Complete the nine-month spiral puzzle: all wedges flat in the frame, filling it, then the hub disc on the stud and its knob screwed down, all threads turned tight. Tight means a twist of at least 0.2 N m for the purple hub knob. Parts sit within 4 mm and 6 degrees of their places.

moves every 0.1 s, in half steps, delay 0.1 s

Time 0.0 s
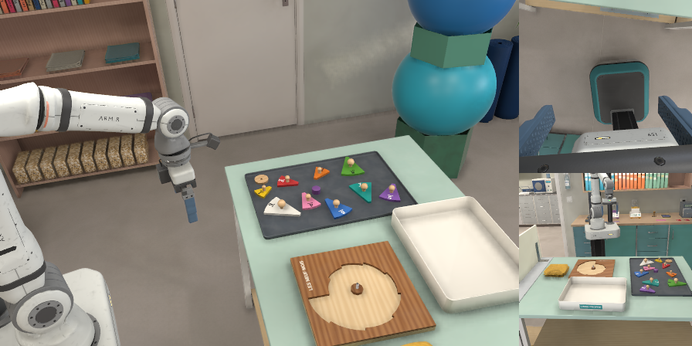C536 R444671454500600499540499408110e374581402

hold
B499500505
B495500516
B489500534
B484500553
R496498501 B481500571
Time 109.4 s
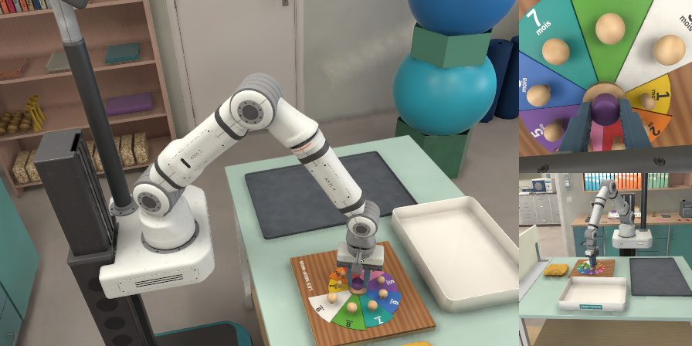C536 R548741449500600500404500528029e490612466

R500502497500584503500
R500502497500584503500
R500502497500582503500
R500502497500582503500
R499502499500584503500
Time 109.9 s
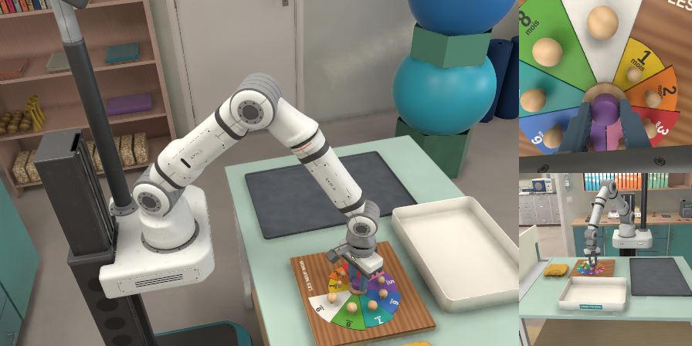C536 R548742449501600500451501587029e490612466

R499502499500584503500
R499502499501578501500
R499502499501548501500
R499502499501518501500
hold
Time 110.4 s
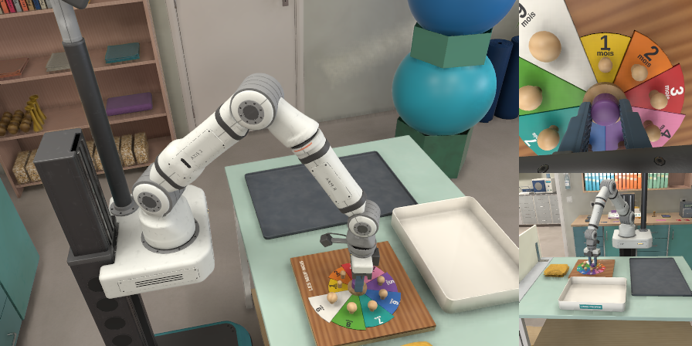C536 R548742449500600499509501600029e490612466

hold
R500500500500500500500
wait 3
R500500500501482501510
R500500500501460501507
R500500500501428501500
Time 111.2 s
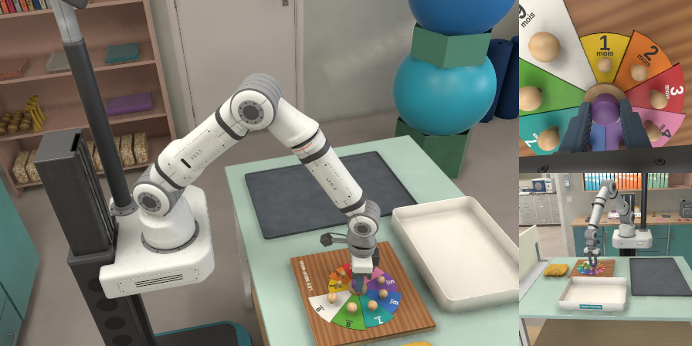C536 R548742449500600499505501600029e490612466

R499500501501400501500
R499500501503388500500
R500500500501384499500
R499500499501384499500
R500498500500384500500
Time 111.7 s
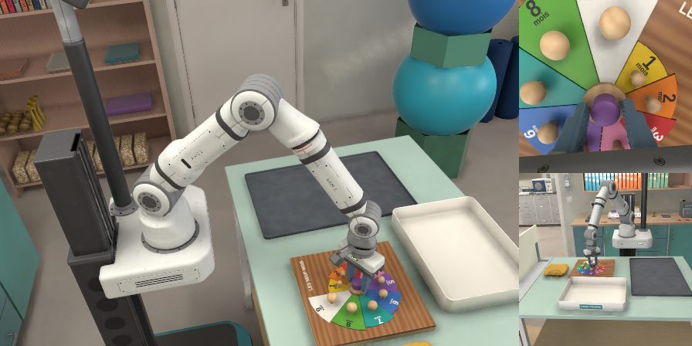C536 R548742449499600500427500568036e490612466

R500498500500384500500
R500500500500384500500
R500500500500384500500
R500500500503384500500
R500500500503384500500
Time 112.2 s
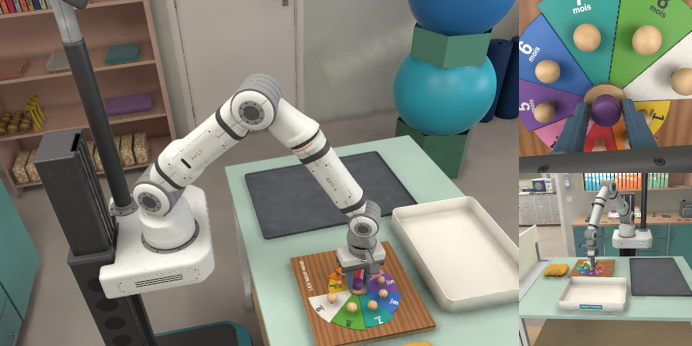C536 R548742449499600499405499468036e490612466

R499500499500386500500
R500500500500386500500
R500500500500384500500
R500500500501384499500
R500498500501384499500
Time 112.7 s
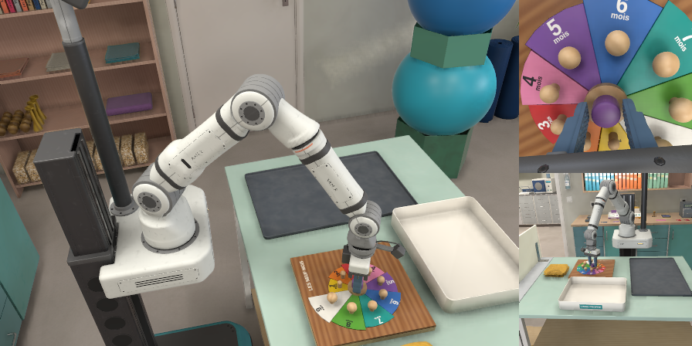C536 R548742449499600500483500401036e491612466

R500498500500384500500
R500500500500384500500
R500500500500384500500
R499500499501384499500
R499500501501384499500
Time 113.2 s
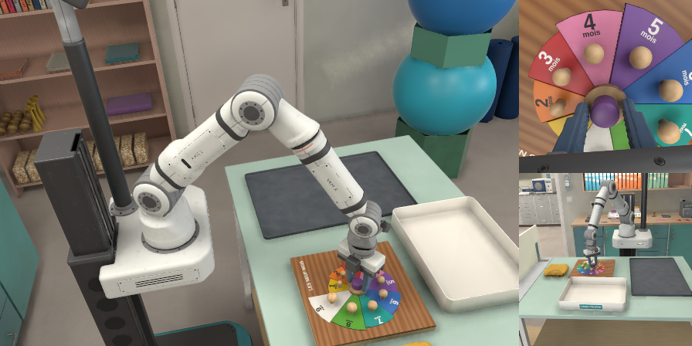C536 R548742449499600500579501438036e491612466

R500500500500386500500
R500498500500386500500
R500500500500392500500
R500500500500432500500
R500500500500474500500
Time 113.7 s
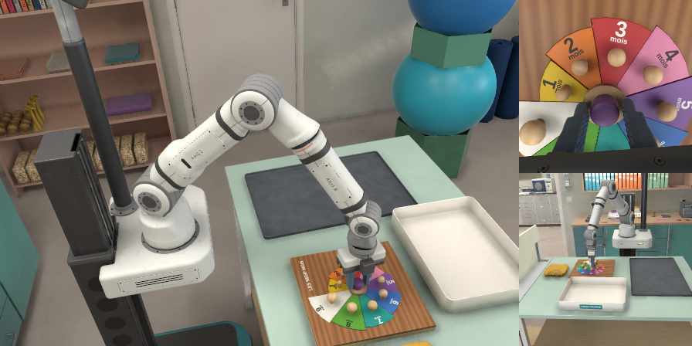C536 R548742449499600500593501537036e491612466

hold
hold
R500498500500518500486
R500500500500538500500
R500500500500562500500
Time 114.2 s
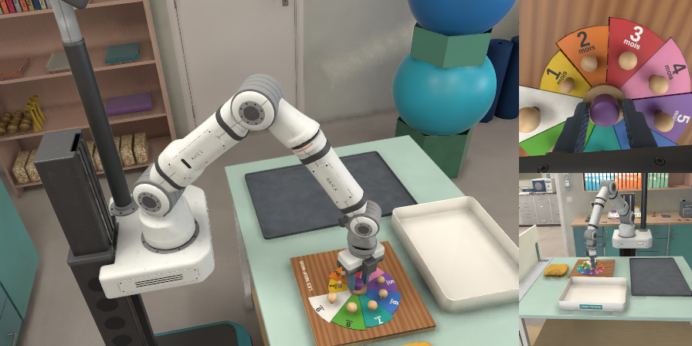C536 R548742449499600500590501544033e491612466

R500500500500582500500
R500500500499590499500
R501500501499588499500
R501500501500586500490
R501500501500586500500
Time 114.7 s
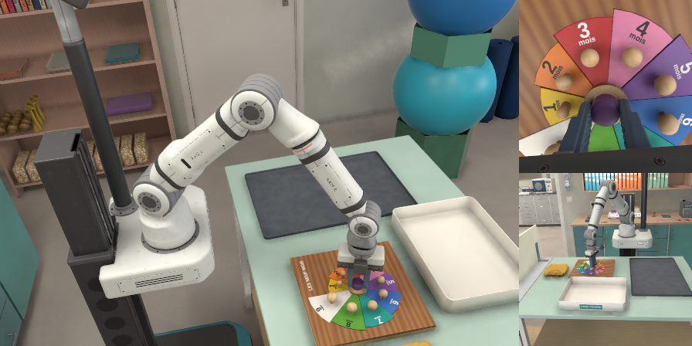C536 R548742449499600500597501474028e490612466

R501500501500586500500
R501500501500584500500
R500500500500476500500
hold
hold
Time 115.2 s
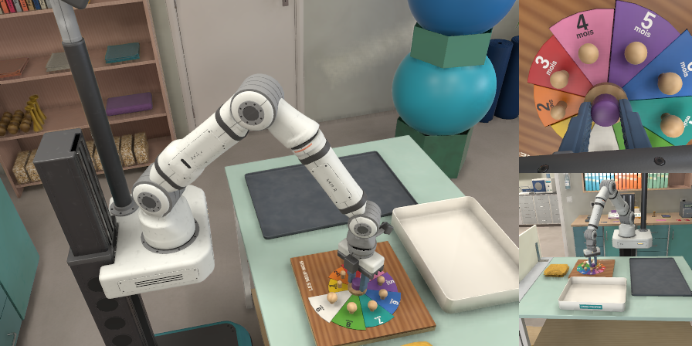C536 R548742449499600500573501432028e490612466

hold
hold
R500500500500516500500
R500500500500530500500
R500500500500526500500
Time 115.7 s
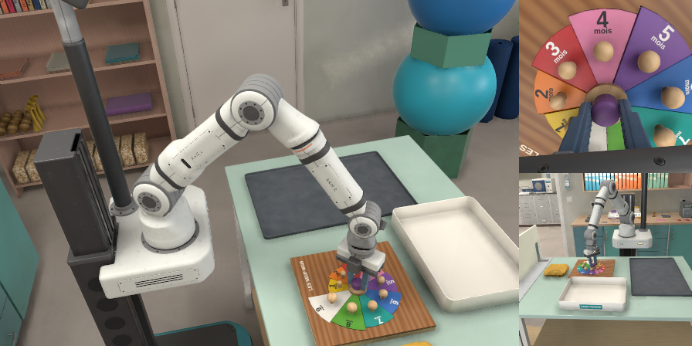C536 R547742449499600500579501438028e490612466

hold
hold
R500500500500504500511
hold
hold
